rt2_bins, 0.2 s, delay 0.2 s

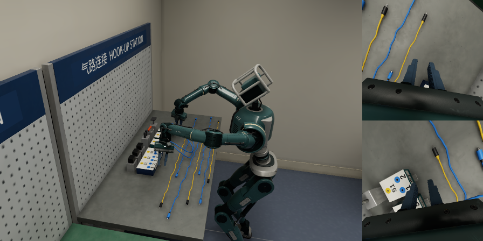R 555 -220 121, 6 -33 -94, -96 22 -14, 24. L 527 388 170, 4 31 -95, 96 24 12, 24. Base. Camera 183 1665 1101, 17 -88 -44, -98 -20 3

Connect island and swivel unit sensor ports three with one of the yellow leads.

0 117 124 115 104 140 139 199 121 149 106 153 139 118 199 128 128 128
